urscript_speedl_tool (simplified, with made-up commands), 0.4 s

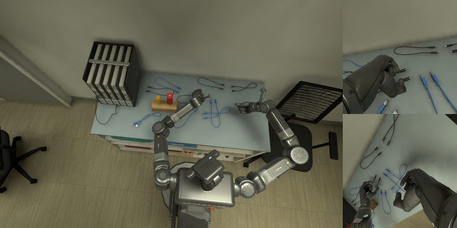R 442 1153 506, -89 41 21, 45 86 25, 12, tips 17 28 106, 17 66 107, 6 44 74, -10 41 66, -21 39 59. L 252 1300 637, 42 91 7, 15 0 -99, 12, tips 17 -28 107, 18 -66 108, 6 -44 75, -10 -40 66, -22 -39 60. Base. Camera 1354, 1 93 36, 100 -1 0

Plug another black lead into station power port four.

right: speedl(in_tool([0.000, 0.000, 0.000, 0.00, 0.00, 0.00]), a=5)
right: rq_move(223)
right: set_thumb([0.000, 0.000, 0.000])
right: set_index([0.000, 0.000, 0.000])
right: set_middle([0.000, 0.000, 0.000])
right: set_ring([0.000, 0.000, 0.000])
right: set_little([0.000, 0.000, 0.000])
left: speedl(in_tool([-0.009, -0.006, 0.092, 0.00, 0.00, 0.00]), a=5)
left: rq_move(224)
left: set_thumb([0.000, 0.000, 0.000])
left: set_index([0.000, 0.000, 0.000])
left: set_middle([0.000, 0.000, 0.000])
left: set_ring([0.000, 0.000, 0.000])
left: set_little([0.000, 0.000, 0.000])
set_base([0.000, 0.000, 0.000])
